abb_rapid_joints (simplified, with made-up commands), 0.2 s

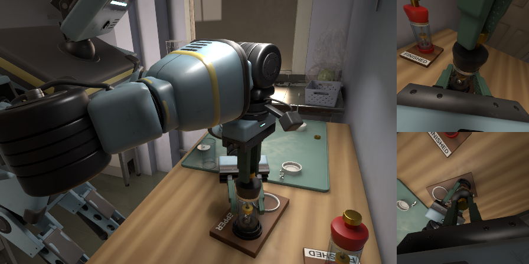R joints 134 31 -92 85 -79 96 -97, 567 -169 983, 0 0 -100, -48 -88 0, 23. L joints 103 12 -83 80 -83 27 -28, 566 -171 896, 16 -90 -41, -98 -17 0, 46. Torso joints 355. Base. Camera 579 -619 1272, -22 89 -41, 98 21 -5
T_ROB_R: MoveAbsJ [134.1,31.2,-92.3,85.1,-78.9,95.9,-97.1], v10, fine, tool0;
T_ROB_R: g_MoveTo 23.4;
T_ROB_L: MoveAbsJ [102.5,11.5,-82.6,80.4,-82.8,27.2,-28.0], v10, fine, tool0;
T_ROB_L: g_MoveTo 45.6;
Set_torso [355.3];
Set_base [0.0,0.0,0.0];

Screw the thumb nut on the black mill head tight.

T_ROB_R: MoveAbsJ [134.7,31.3,-94.2,85.3,-78.0,94.3,-67.8], v40, fine, tool0;
T_ROB_R: g_MoveTo 14.5;
T_ROB_L: MoveAbsJ [102.1,11.5,-82.5,80.1,-82.5,27.2,-28.6], v10, fine, tool0;
T_ROB_L: g_MoveTo 37.7;
Set_torso [357.9];
Set_base [0.0,0.1,0.0];
